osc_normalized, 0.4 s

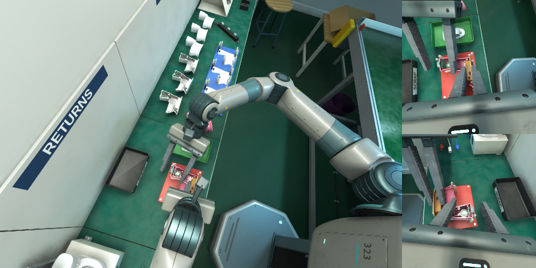R 620 -88 60, 7 66 -74, 99 -15 -3, 68. L 539 -72 67, 5 -49 -87, -99 -11 0, 15. Base. Camera 547 45 699, 6 -44 -90, -92 -37 13

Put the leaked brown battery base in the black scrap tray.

[-0.001, -0.001, 0.007, 0.000, 0.000, 0.000, -0.06, -0.002, -0.004, 0.119, 0.000, 0.000, 0.000, 1.00, 0.000, 0.000, 0.000]
